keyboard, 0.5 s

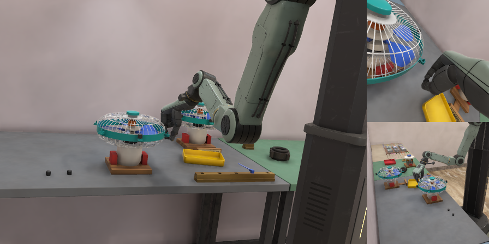R -12 356 1489, 0 100 0, -72 0 70, 1, tips 21 42 148, 21 71 151, 8 54 75, -14 52 67. Base. Camera 466, 2 20 98, 99 -12 0

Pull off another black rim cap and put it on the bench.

> d12 f79 w5 i1 q1 j1 x1 thumb 0 -1 0 middle 0 -1 2 ring 0 -1 1
